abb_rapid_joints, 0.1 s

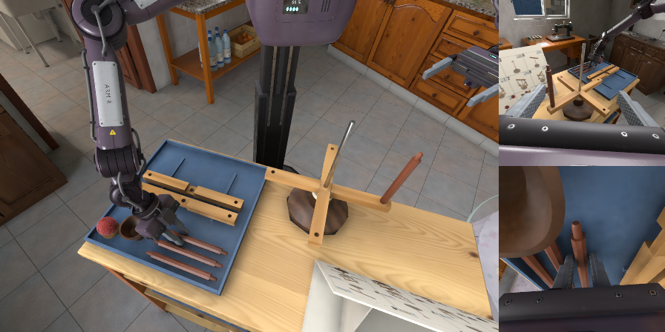R joints 72 59 -120 66 -23 30 48, 511 -385 22, 22 44 -87, -89 46 1, 24. L joints 74 111 -94 119 -18 59 -126, 376 291 361, 30 -92 -26, -95 -31 0, 110. Torso joints 885. Base. Camera 830 -241 690, -63 9 -77, 13 99 1
T_ROB_R: MoveAbsJ [71.8,58.8,-119.9,66.0,-22.7,29.8,47.8], vmax, fine, tool0;
T_ROB_R: g_MoveTo 23.6;
T_ROB_L: MoveAbsJ [73.6,111.1,-94.1,118.9,-18.0,58.8,-125.6], vmax, fine, tool0;
T_ROB_L: g_MoveTo 110.0;
Set_torso [885.4];
Set_base [0.0,0.0,0.0];

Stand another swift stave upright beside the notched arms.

T_ROB_R: MoveAbsJ [71.8,58.9,-119.9,66.1,-22.7,29.9,47.7], vmax, fine, tool0;
T_ROB_R: g_MoveTo 0.0;
T_ROB_L: MoveAbsJ [73.6,111.0,-94.1,118.9,-18.0,58.8,-125.6], vmax, fine, tool0;
Set_base [0.1,-0.1,0.0];
